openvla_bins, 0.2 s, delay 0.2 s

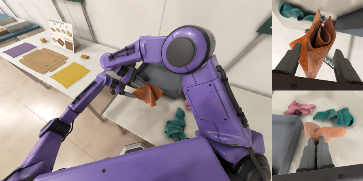R 40 -35 522, 79 48 39, -21 80 -57, 7. L -6 8 601, 92 36 17, 20 -80 57, 64. Base. Head -11 54. Camera 1489, 0 -58 -81

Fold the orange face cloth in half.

128 124 131 129 131 112 18 132 127 131 127 130 110 174 128 128 128 128 128
